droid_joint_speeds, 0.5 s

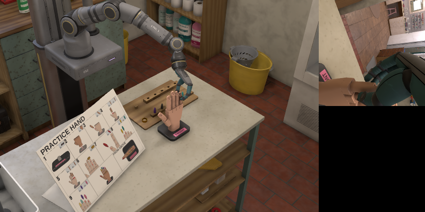R joints -20 55 2 63 -58 45 47, 660 118 174, 4 -49 -87, 100 3 3, 20, tips 13 23 104, 18 56 106, 4 56 106. Torso joints 592. Base. Camera 1618 -879 1251, -57 52 -63, 67 74 0

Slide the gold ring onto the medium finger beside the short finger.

[0.04, -0.17, 0.05, 0.03, 0.07, 0.09, -0.15, 0.57, 0.000, -0.013, 0.000, -0.002, 0.014, -0.002, 0.000, 0.015, 0.000, 0.000, 0.000, 0.000, 0.000]
